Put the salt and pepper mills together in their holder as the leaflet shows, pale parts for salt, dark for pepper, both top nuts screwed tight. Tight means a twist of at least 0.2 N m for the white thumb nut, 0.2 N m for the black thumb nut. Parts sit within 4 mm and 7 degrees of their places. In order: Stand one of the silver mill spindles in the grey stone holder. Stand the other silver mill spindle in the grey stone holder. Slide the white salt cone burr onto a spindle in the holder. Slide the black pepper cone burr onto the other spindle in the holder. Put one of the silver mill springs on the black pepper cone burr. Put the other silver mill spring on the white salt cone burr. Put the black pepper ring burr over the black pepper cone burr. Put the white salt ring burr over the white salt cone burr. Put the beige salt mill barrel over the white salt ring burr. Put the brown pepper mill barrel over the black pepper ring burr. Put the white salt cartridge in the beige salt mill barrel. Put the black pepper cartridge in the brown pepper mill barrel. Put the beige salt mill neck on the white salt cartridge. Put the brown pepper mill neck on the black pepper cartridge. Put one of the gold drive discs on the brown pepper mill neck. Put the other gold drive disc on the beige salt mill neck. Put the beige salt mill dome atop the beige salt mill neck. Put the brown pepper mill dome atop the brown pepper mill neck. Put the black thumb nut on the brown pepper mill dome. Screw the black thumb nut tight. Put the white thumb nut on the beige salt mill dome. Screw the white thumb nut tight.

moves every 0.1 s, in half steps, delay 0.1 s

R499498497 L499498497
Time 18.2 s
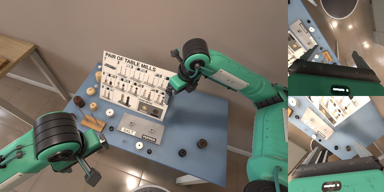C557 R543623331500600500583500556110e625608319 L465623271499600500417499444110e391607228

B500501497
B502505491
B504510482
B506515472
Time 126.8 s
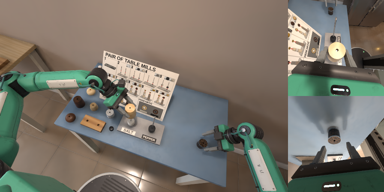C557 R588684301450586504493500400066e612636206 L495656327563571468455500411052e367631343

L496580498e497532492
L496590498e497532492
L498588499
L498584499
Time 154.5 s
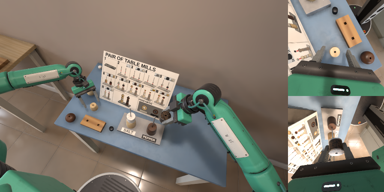C557 R530642315451587504493500400043e604625239 L436685354528587459417500445068e340622329

hold
hold
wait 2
R502500496
hold
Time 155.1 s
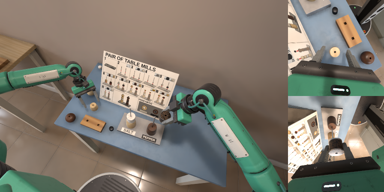C557 R530642315450587504493500400043e604625239 L436685354528587459417500445068e340622329

hold
hold
R488498501
R474498508
R460500517
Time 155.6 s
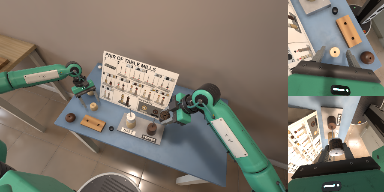C557 R529642315450587503493500400043e604625240 L436685354528587459417500445068e340622329

R452500520
R463506514
R482514505
R496516498
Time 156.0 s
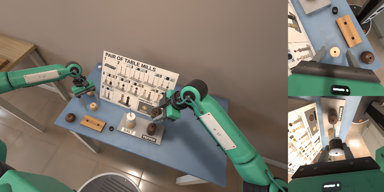C557 R521643319451587503493500400043e600626247 L436685354528587459417500445068e340622329

R500514496
R501506498
R501502498
hold
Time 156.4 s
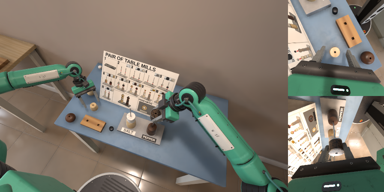C557 R521646319450587504493500400043e600627246 L436685354528587459417500445068e340622329

hold
R502512496
R501528498
R501552498
R500570496
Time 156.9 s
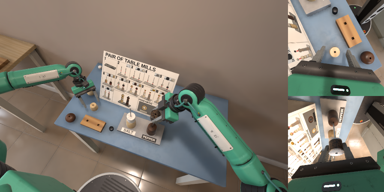C557 R521649319450587504493500400043e600629246 L436685354528587459417500445068e340622329

R500582496
R502582496
R501572498
R501562498
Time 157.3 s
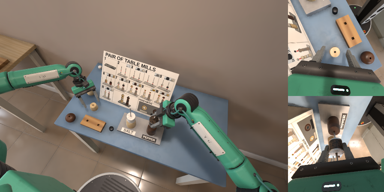C557 R521665319450587503493500400043e600637243 L436685354528587459417500445068e340622329

R499544497
R500526496e499508497
R501510498
R501502498
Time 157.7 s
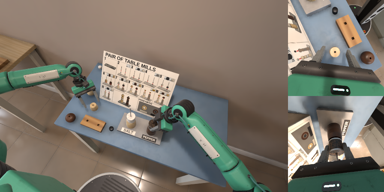C557 R521675319450587503493500400043e599641242 L436685354528587459417500445068e340622329

hold
hold
R502498496500500500516
hold
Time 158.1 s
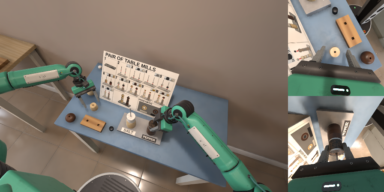C557 R521676319451587504493500400044e599641242 L436685354528587459417500445068e340622329

R501498498
hold
R508496497
R522492495
R548484491
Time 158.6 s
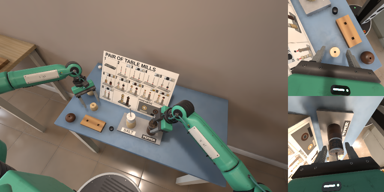C557 R521676319451587503493500400059e600641241 L436685354528587459417500445068e340622329

R575476483
R589470467500498500504
R590470446
R585470433500498500497
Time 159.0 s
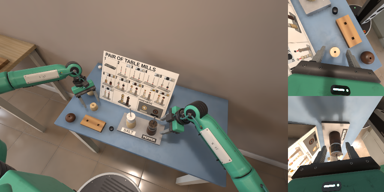C557 R535671316451587503493500400063e604638233 L436685354528587459417500445068e340622329

R584470426500496500500
R584472426
R584472426499496502500
R583472427e517474413 L501506498
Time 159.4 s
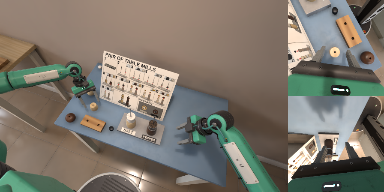C557 R555665300451587503495500400060e612633210 L436685354528587459417500445068e340622329

R581470427500496500500e512468418 L498518499
R580472428 L498532499
R580472428500496500500 L498544499
R566476440 L500546500
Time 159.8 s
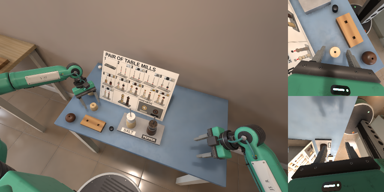C557 R570660286450587502498501400060e614628196 L436689354528587459417500445068e341623329

R548482456498498499500 L500538500
R526490476 L499522497
R511496490
L498500499500500500500
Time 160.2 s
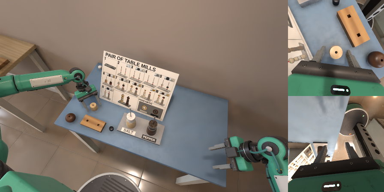C557 R580656277450587501499500400060e614625186 L436697354528587458417500445068e342626330

hold
R498498499 L500498500500500500462
hold
hold
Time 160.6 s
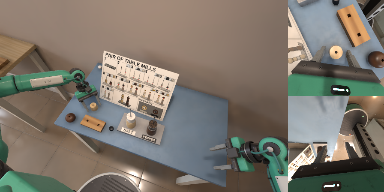C557 R581656277450587500499500400060e614625185 L436697354528587458417500445064e342626330

hold
L499498497
hold
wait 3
L499482497
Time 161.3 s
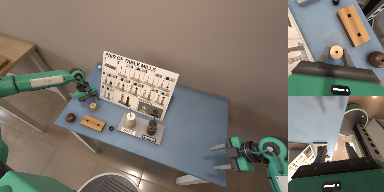C557 R581656277450587500499500400060e614625186 L436697354528587458417500445043e342626330

L503464497
L520440489
L541426477
L560420468e531476525
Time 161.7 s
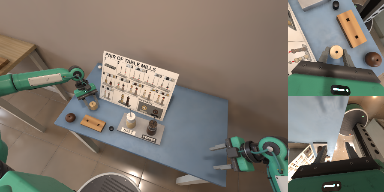C557 R581656277450587500499500400060e614625186 L437691353528587458417500444043e342624330

L572424462
L576424462
L576426462
L574426461
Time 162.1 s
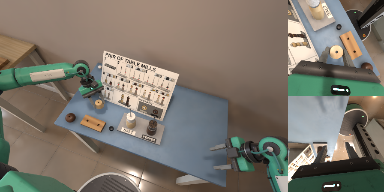C557 R581656277450587500499500400060e614625186 L452675346527587459417500445043e349620335

L575426459
L574426461
L574426461e566470529
Re501494503 L572428462e568466528
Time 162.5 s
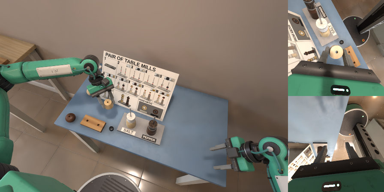C557 R581656277450587500499500400060e614625186 L467660338527587459417500445043e360616341

L568430465e570470525
L552448471e554478517
L535464481
L513484490
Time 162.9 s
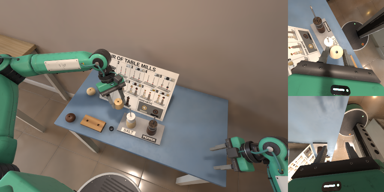C557 R581656277450587500499500400060e614624185 L482645331527587459417500445043e374609347

L502494496
hold
hold
L511500496
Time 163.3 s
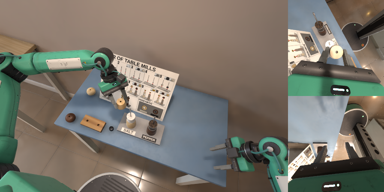C557 R581656277450587500499500400060e614624185 L484644330528587459417500444043e375608347

L523500493
L541500487
L550502487
L538508488
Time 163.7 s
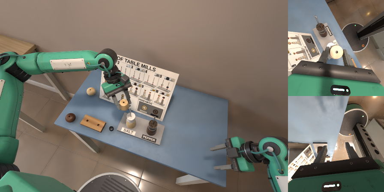C557 R581656277450587500499500400060e614624185 L488644329527587459417500445043e380608348

L517514492
L502516496
L496514498
hold
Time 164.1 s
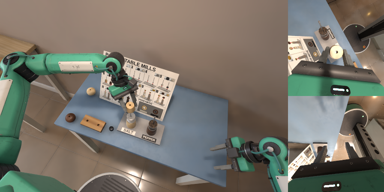C557 R581656277450587500499500400060e614624185 L494647327527587459417500445043e385609349

L498502499
hold
L498498499
L498500499
